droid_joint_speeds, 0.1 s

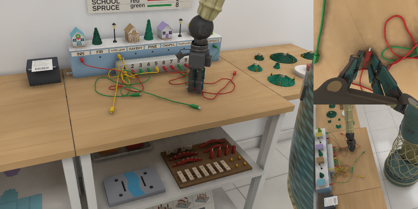R joints 136 37 -10 121 -70 -20 28, 537 -469 821, -1 -1 -100, 13 -99 1, 26. Torso joints 679. Camera 226 452 1299, 40 -76 -51, -88 -48 2

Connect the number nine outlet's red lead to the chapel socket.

[0.00, -0.01, 0.00, 0.00, 0.00, 0.00, 0.01, 1.00, 0.000]
